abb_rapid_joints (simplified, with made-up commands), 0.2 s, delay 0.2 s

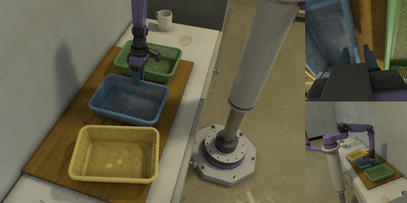R joints 45 -12 100 79 99 13 -86, 391 -230 89, 16 16 -97, -69 -68 -23, 36. Camera 680 499 833, -29 -60 -75, -89 45 -1
MoveAbsJ [45.3,-12.3,100.2,79.1,98.6,13.2,-86.0], v10, fine, tool0;
g_MoveTo 36.3;

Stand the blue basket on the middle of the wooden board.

MoveAbsJ [45.1,-12.2,100.8,78.3,98.4,13.2,-85.6], v20, fine, tool0;
g_MoveTo 30.3;
